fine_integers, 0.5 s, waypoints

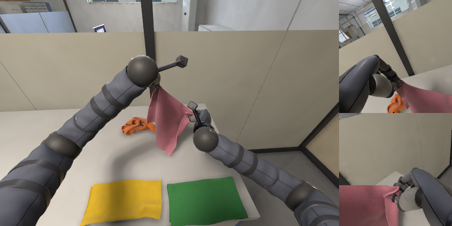R 613 -93 1048, 71 46 -54, 60 -79 11, 0, tips 14 45 121, 20 60 126, 3 57 125, -13 51 122, -28 53 109. L 633 50 1189, 45 -14 -88, -87 -27 -40, 0, tips 16 -44 123, 16 -57 125, 4 -54 124, -12 -51 122, -28 -53 110. Base. Head 0 38. Camera 137 0 1437, 79 0 -62, 0 -100 0
61341,-9307,104794,-24195,-8897,-13815,0,1439,4519,12133,1976,5978,12624,312,5736,12532,-1278,5127,12205,-2791,5316,10886,63319,4981,118853,-22815,17774,-6746,0,1611,-4399,12263,1641,-5659,12531,427,-5399,12357,-1241,-5088,12182,-2802,-5264,10950,0,0,0,9,6623

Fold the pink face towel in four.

61088,-9321,101987,-24241,-5279,-16160,0,1932,6715,11021,1961,3944,11811,474,4831,12087,-1278,5121,12207,-2784,5313,10887,64410,946,118892,-22157,16846,-5518,0,1927,-7023,10878,1938,-3755,11747,428,-4899,12107,-1241,-5082,12184,-2799,-5259,10951,4,0,0,10,6651
